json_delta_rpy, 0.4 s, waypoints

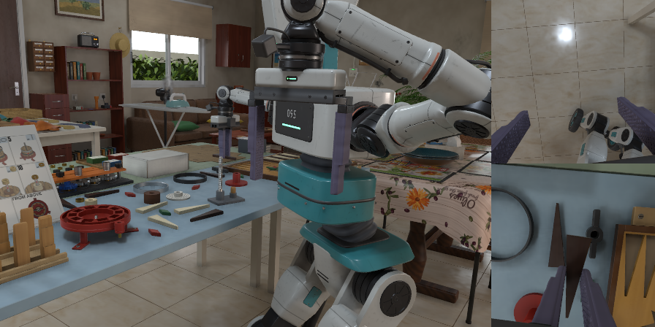R 75 -724 93, 0 1 -100, -89 -45 -1, 21. L 360 420 271, 0 0 -100, 56 -83 0, 128. Base. Camera 680 1008 427, -37 -91 -20, -93 37 3

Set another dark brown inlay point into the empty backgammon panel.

{"right": {"position": {"x": -86.0, "y": -53.3, "z": -13.6}, "rotation": {"roll": -0.5, "pitch": 0.4, "yaw": 0.1}, "grip": 0.10}, "left": {"position": {"x": 0.0, "y": 0.1, "z": -0.2}, "rotation": {"roll": 0.2, "pitch": 0.2, "yaw": -0.5}}, "base": {"forward": -0.5, "left": 0.1, "turn_left": 0.0}}
